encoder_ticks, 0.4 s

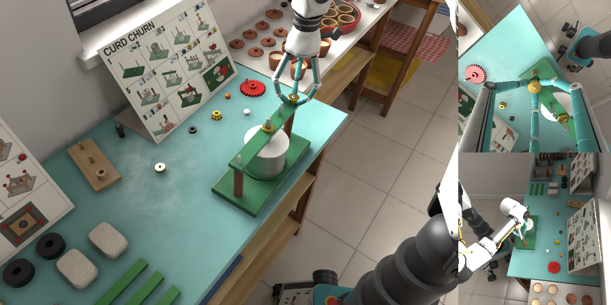R joints 64 96 -68 129 -91 85 129, 299 -371 969, 0 0 -100, 10 99 0, 24, tips 0 -18 199, 16 9 199, -15 10 199. Torso joints 392. Base. Camera 370 333 1556, 9 -64 -76, -99 -14 0
2781,3139,1271,3514,1009,3014,3519,24,0,-18,199,16,9,199,-15,10,199,392,0,0,2048

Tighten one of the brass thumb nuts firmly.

2818,3139,1238,3511,1011,3017,3828,11,0,-19,199,17,9,199,-16,10,199,392,0,0,2048
